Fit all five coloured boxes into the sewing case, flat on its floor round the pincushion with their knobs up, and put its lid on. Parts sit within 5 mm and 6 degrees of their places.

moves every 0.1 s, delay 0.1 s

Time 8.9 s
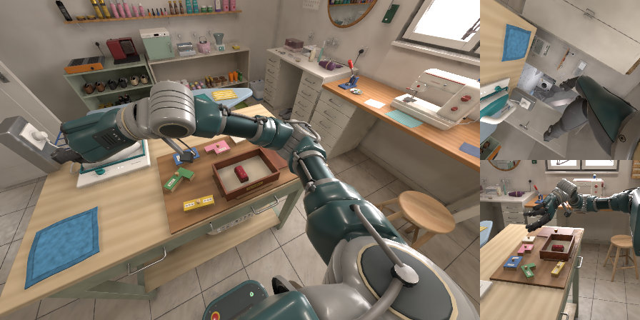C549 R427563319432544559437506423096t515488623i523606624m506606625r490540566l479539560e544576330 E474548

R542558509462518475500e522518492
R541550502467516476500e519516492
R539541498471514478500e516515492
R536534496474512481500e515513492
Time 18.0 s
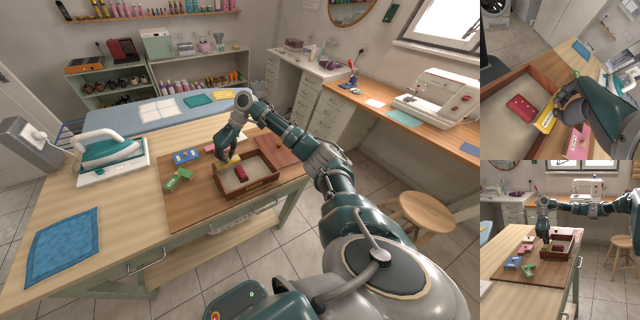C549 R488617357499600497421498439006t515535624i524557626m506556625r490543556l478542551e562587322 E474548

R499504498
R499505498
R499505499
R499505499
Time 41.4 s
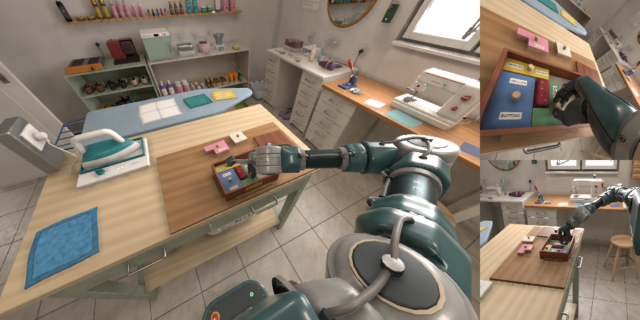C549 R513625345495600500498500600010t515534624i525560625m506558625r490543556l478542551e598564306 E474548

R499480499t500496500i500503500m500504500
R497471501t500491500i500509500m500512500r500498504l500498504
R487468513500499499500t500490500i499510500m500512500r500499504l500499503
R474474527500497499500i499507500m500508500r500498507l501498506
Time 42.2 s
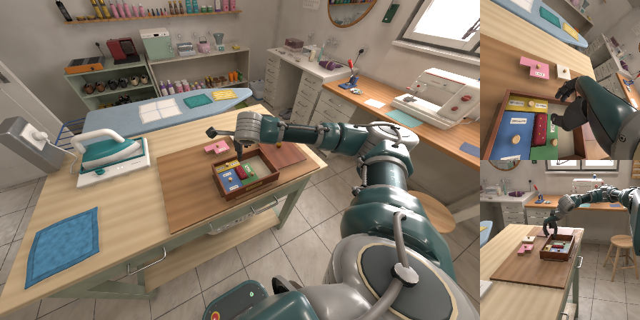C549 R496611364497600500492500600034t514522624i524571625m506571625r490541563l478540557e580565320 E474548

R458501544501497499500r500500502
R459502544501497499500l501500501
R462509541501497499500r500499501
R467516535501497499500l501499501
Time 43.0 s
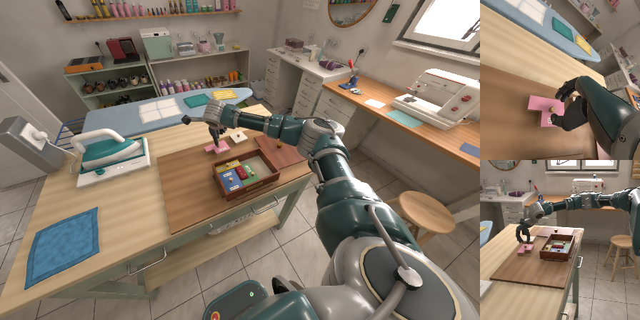C549 R474620388500600500486500599034t514522624i524571625m506571625r490540566l479539559e554570329 E474548

hold
R499500498
hold
hold
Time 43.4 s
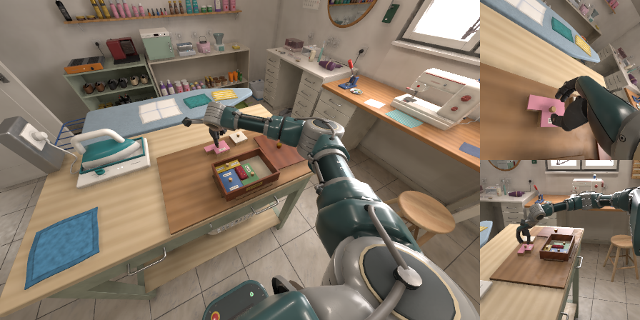C549 R474621388500600500486500599034t514522624i524571625m506571625r490540566l479539559e554570329 E474548

hold
R501507498t501504500i500495500m500496500
R502515498500501500500
R502517498t500504500i500495500m500495500
R501512498t500503500i500495500m500495500
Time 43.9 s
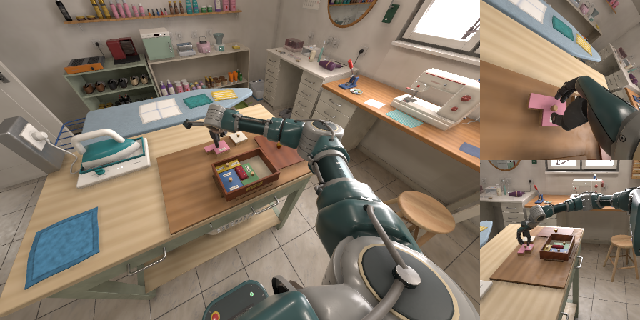C549 R474625388500600500487500599026t515526624i524567625m506568625r490540566l479539559e554572329 E474548

R500506498t500503500i500495500m500495500
Rt500503500i500495500m500495500
Rt500503500i500495500m500495500
Rt500504500i500495500m500495500
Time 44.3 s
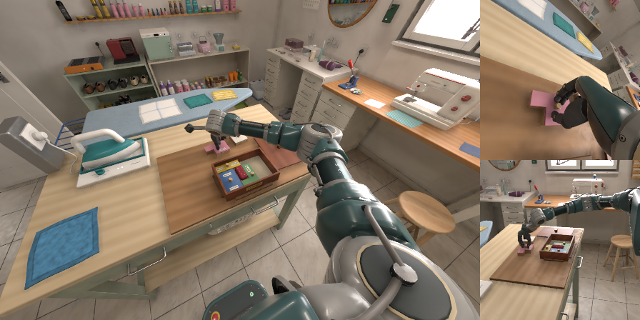C549 R475627388500600500487500599017t515529624i524561625m506562625r490540566l479539559e554573329 E474548

Rt500504500i500495500m500495500
Rt500504500i500494500m500495500
Rt500504500i500500499m500497500
Rt500502499i499498499m500499499
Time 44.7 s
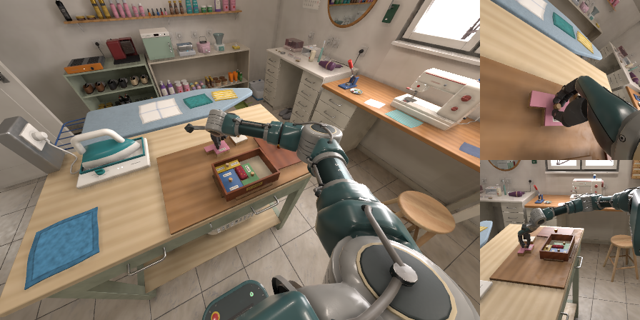C549 R475627388500600500487500599009t515532624i524556626m507557626r490540566l479539559e554573329 E474548

Rt500507498i499496498m500497498r500500498l500500499
Rt501510497i499493498m499495497r500500497l500500497
R500497499t501511497l501500497
R500488499m499494498r500500497
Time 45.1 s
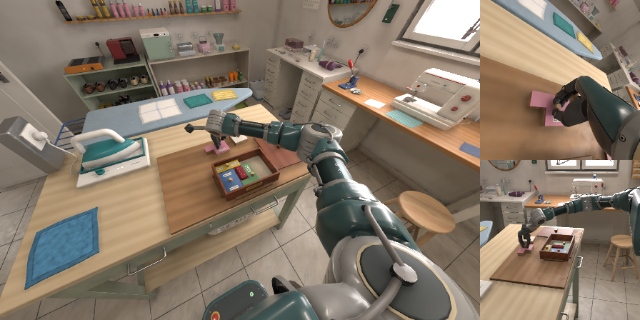C549 R475627388500600500487500599007t515533624i524556625m506556625r490540564l479539557e554573329 E474548

R499476499i498494498r500500497l501501498
R499463499l501500498e502483503
R502456497r500500497l500500498
R518463489500501500500l500500498
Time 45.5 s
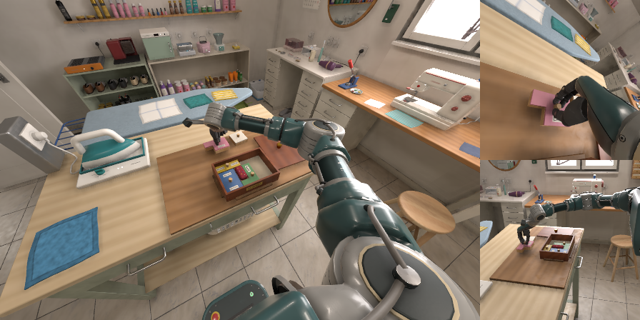C549 R475616388500600500487500599006t515534624i524555625m505556625r490540561l479539555e555567329 E474548

R534476479500502500500
R546489473499502500500r500501498l500501498
R549496470499502500500
R550500469499502500500e551494476
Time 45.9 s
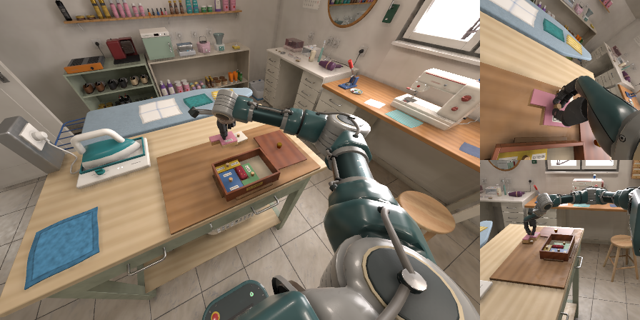C549 R489608380500600500489500599006t515534624i524555625m505555625r490540558l479540552e573565324 E474548

R549500470500503500500r500501499l500501499e549491473
R547501471
R543503473499502499500
R530508481t500511497r500501499l500501499
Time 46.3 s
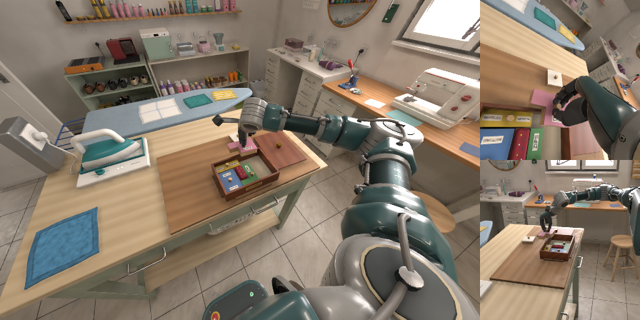C549 R509608368499600501493499600006t515534624i524555625m505555625r490541557l478541551e591561312 E474548

R515510490
R504508496500501500500
R500503498
hold
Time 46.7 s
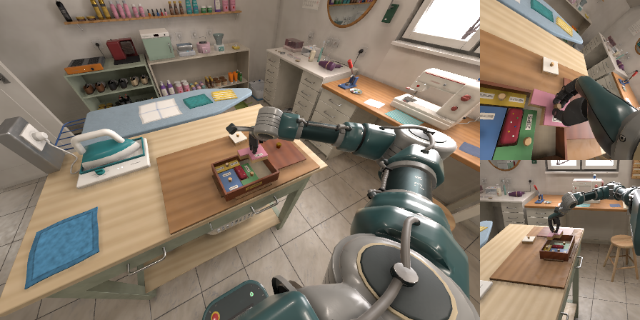C549 R515612365500600500494500600006t515534624i524555625m505556625r490542556l478542551e595561310 E474548

hold
hold
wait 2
R499500499500498500500
R499500499501496500500
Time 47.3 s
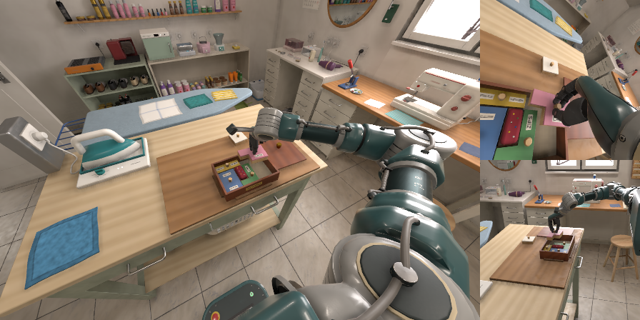C549 R515612365500600500493500600006t515534624i524555625m505556625r490542556l478542551e595561309 E474548

R499500499501496499500
R499501498501496499500
R499501498501496500500
R499501498501496500500
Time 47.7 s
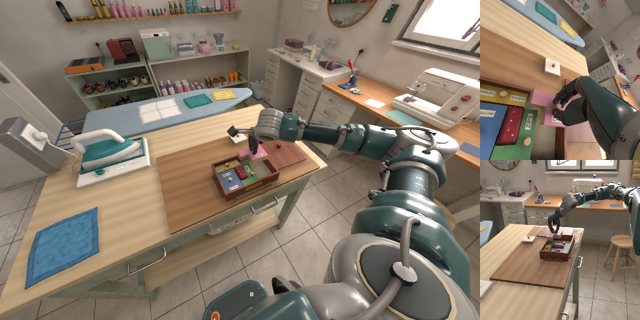C549 R515613365501600501488499599006t515534624i524555625m505556625r490542556l478542551e595561309 E474548

R499502499
R500504499500499500500
R500504499
R500504500
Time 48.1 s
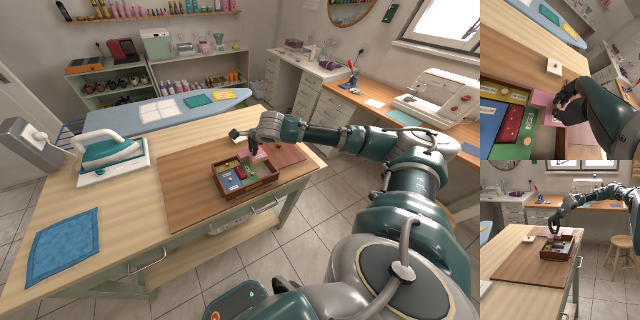C549 R515614365500600501485499599006t515534624i524555625m505556625r490542556l478542551e596562308 E474548

R500504501
R500504501
R500504501
R501504501
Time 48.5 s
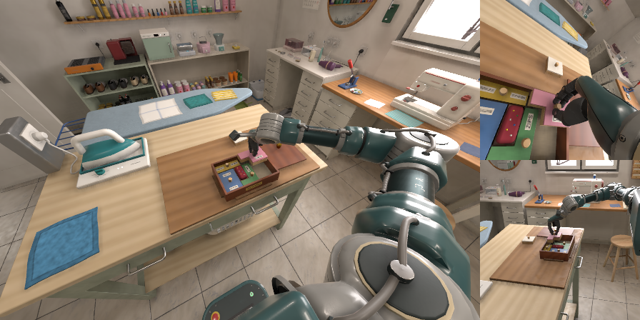C549 R515616366500600501485499599006t515534624i524555625m505556625r490542556l478542551e596562308 E474548

R501504501
R500504500
R500504499
R500505499
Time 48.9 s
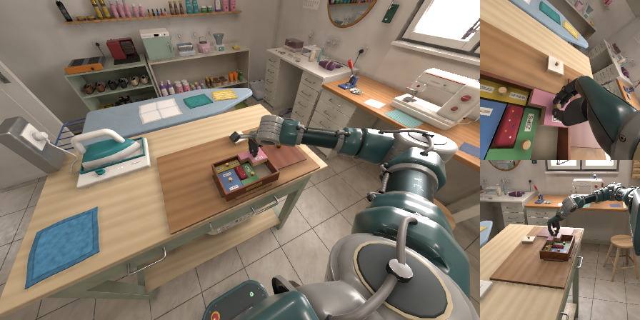C548 R515618367500600501485499599006t515534624i524555625m505555625r490542556l478542551e596563308 E474548

R500505499t499511496r499501500
R500505499
R500505499
R500505499
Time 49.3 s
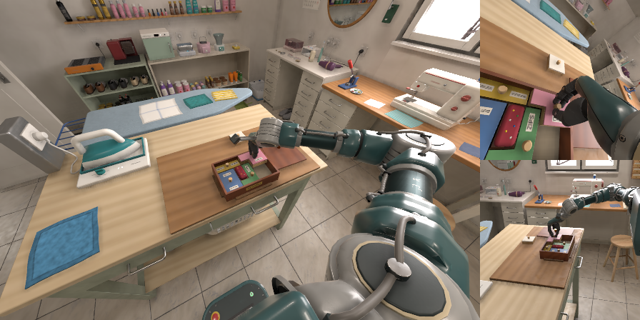C548 R516621367500600501485499599006t515534624i524555625m505555625r490543556l478542551e596564309 E474548

R500505499
R500505499
R500505499
R500505499
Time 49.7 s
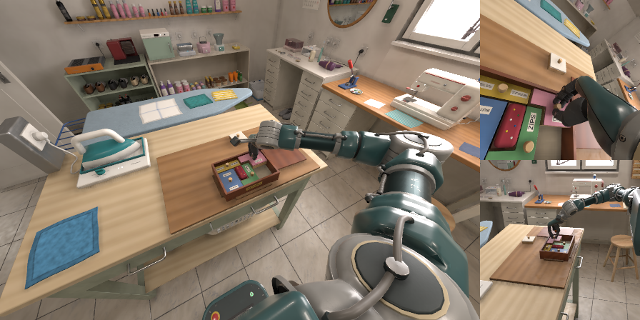C548 R515623367500600502485499599006t515534624i524555625m505555625r490543556l478542551e595564309 E474548

R500505499
R500505499
R500505499
R500505499
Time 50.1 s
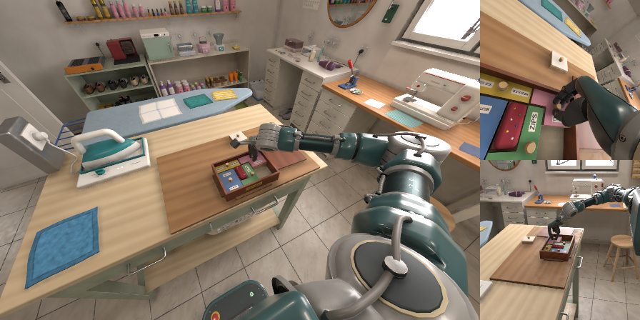C548 R515625367500600501485499599006t515534624i524555625m505555625r490543556l478542551e595565309 E474548

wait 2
R500502499t499508498i499496499m500497498
R500503499t500503499i500499499m500499499
R500502499t500499500i500501500m500501500
R500501498t500499500i500502500m500501500
R500497498t500498500i500502500m500502500
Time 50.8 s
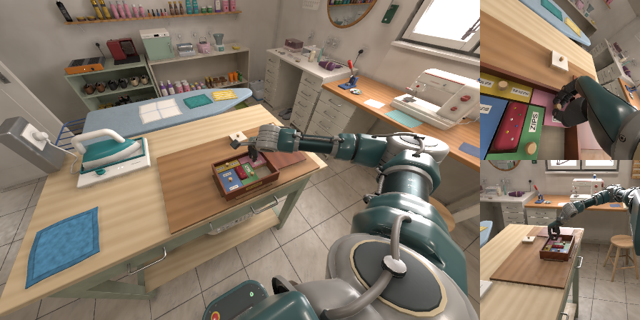C548 R515626367500600502485498599008t515533624i524556625m505556625r490543556l478542551e595565309 E474548

R500492498t500497500i500503500m500503500
R500480499t500494500i500507500m500507500r500499501l500499501
R498470501t500489500i500514499m500513500r500498504l501497503
R492469515500502500500t500492500i500512500r500499503l500499504e491491510
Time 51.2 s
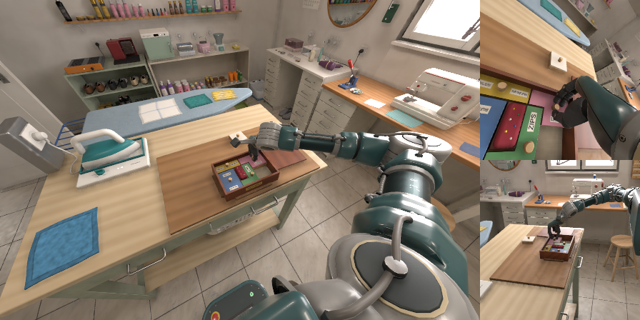C549 R516622367500600501485499599015t515529624i524560625m505560625r490543556l478542551e595564308 E474548

R484474532500504500500t500496500i500507500m501507500r500499507l501498504e479495520
R478485546499504500500l501499505
R477495551499505500500
R477500553500505500500r500500502l500501503
